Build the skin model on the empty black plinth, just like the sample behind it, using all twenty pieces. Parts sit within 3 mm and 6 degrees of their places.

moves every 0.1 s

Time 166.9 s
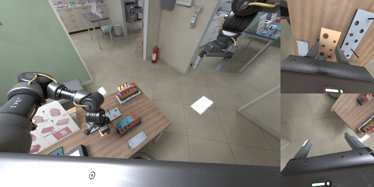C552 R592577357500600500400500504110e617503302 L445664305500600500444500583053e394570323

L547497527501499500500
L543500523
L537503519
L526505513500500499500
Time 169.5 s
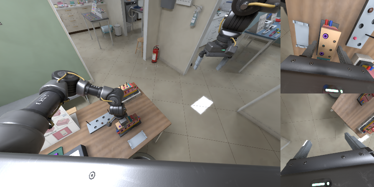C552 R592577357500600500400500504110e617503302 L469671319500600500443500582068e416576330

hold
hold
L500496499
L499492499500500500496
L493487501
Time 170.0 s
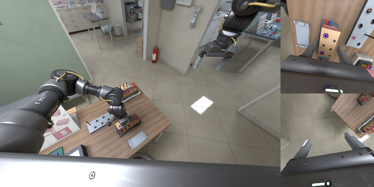C552 R592577357500600500400500504110e617503302 L469669319500600500443500582066e415575330

L484485501500500500486
L470487502e470484495
L458491503500500500488e459486489
L449496504e449489482
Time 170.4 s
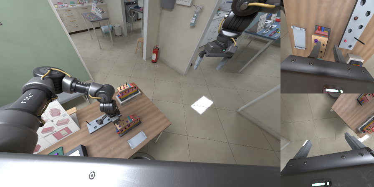C552 R592577357500600500400500504110e617503302 L458664320500600500443500582042e404569328

L443499504500500500488e445490476
L443501504
L443502504500500500491
L443503503
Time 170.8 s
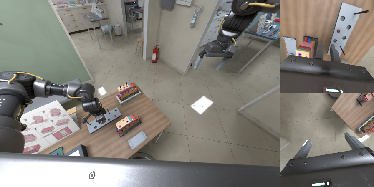C552 R592577357500600500400500504110e617503302 L434664322500600500443500582021e381566316

L443503504500500500497
L442503504e461489464
L442504504
L447505504
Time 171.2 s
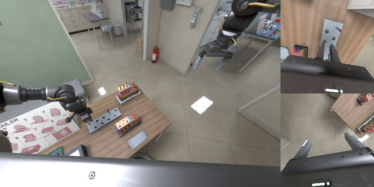C552 R592577357500600500400500504110e617503302 L407666323500600500443500582018e364562301

L456506503
L468506502
L478507502
L490505501
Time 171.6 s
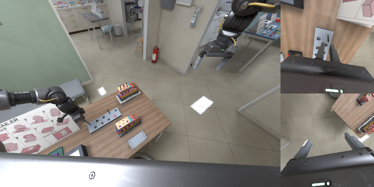C552 R592577357500600500400500504110e618503302 L395669324501600500443500582018e358562293

L497504500
hold
hold
hold
L500505500
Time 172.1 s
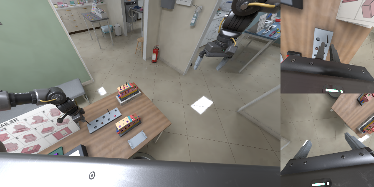C552 R592577357500600500400500504110e617503302 L394670324500600500443500582018e358562292

L500511500
L500519500
L500523500
L500526500
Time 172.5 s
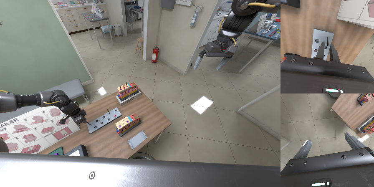C552 R592577357500600500400500504110e617503302 L394677324500600500443500582018e360566294

L500526500e509513508
L500524500
L500521500
L500514500
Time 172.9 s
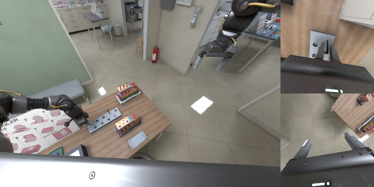C552 R592577357500600500400500504110e617503302 L394687324500600500443500582018e363572296

L500508500
hold
L500501499
hold
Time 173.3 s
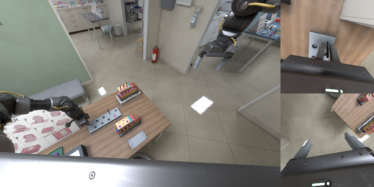C552 R592577357500600500400500504110e617503302 L394689324500600500443500582018e364573297

L500500500500500500482
hold
hold
hold
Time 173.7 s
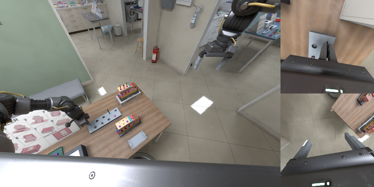C552 R592577357500600500400500504110e617503302 L394689325500600500443500582005e364573296

hold
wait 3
L501497499
L501493499
L501487499
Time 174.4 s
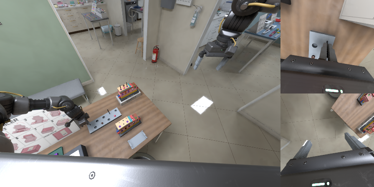C552 R592577357500600500400500504110e617503302 L394688324500600501443499582005e364572296

L501482499
L506478498
L511476498
L521476496
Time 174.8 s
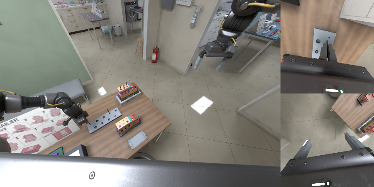C552 R592577357500600500400500504110e617503302 L398678324500600501443500582005e361568295

L531476495e507489513
L540477494e513491520
L546477492e518496523
L549477491e524498527
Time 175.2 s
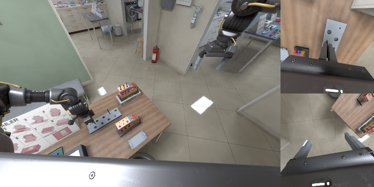C552 R592577357500600500400500504110e617503302 L415669321500600501443500582005e366565302

L549477491
L548478491
L548478492
L549478491
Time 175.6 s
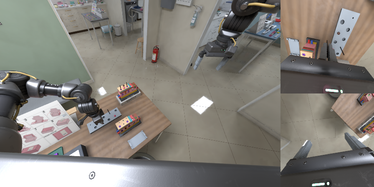C552 R592577357500600500400500504110e617503302 L435659317500600501443500582005e378563314

L549478491
L549480491e553483534
L548482491e557478532
L543485492e553481525
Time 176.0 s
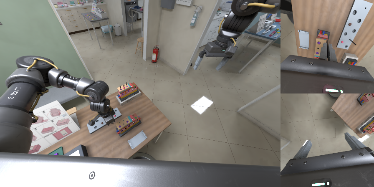C552 R592577357500600500400500504110e617503302 L453652314500600501443500582005e400558328

L536491493
L525496495
L513500497
L504502499
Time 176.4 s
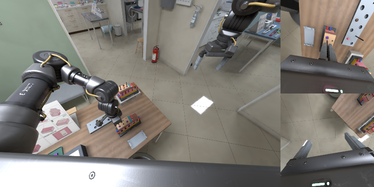C552 R592577357500600500400500504110e617503302 L464649312500600500443500582005e413555333

L501502500
hold
hold
hold
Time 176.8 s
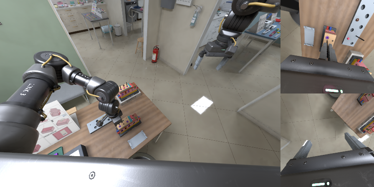C552 R592577357500600500400500504110e617503302 L465650312500600500443500582005e414556333

L500504500
L499509500
L499515499
L499517499
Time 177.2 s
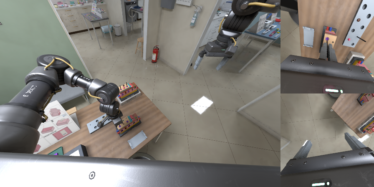C552 R592577357500600500400500504110e617503302 L465654312500600500443500582005e414559333

L500515500
L500512500
L500508500
L500505499
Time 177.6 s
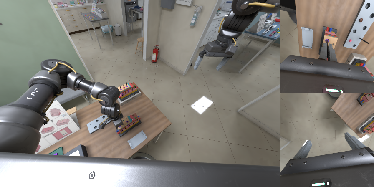C552 R592577357500600500400500504110e617503302 L464659312500600500443500582005e413564332

L500502500
L500501500
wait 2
L500500500
L500502500
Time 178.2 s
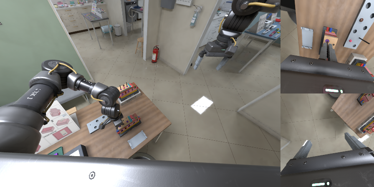C552 R592577357500600500400500504110e617503302 L464659312500600500443500582005e413564332

L500508500
L500514500
L500518500
L500518499
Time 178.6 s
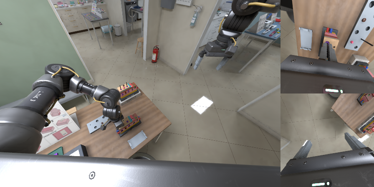C552 R592577357500600500400500504110e617503302 L465664312500600500443500582005e413569331

L500514499
L500508500
hold
hold
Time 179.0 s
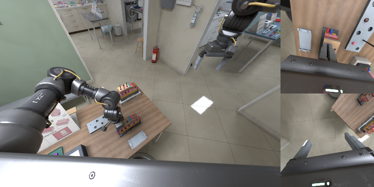C552 R592577357500600500400500504110e617503302 L465668312500600500443500582005e413572330

hold
L500500500500499500514
L500500500500500500509
hold
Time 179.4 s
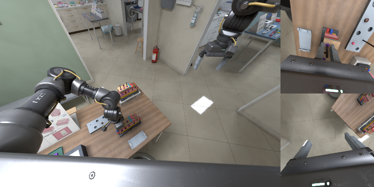C552 R592577357500600500400500504110e617503302 L465668312500600500443500582019e413572330

hold
hold
hold
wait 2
L499496500
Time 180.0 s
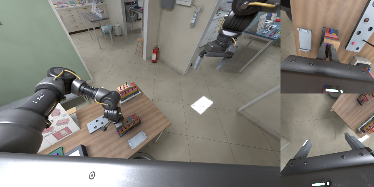C552 R592577357500600500400500504110e617503302 L465668312500600500443500582014e413572330

L499491500
L500483500
L500476500e503478505
L499470502
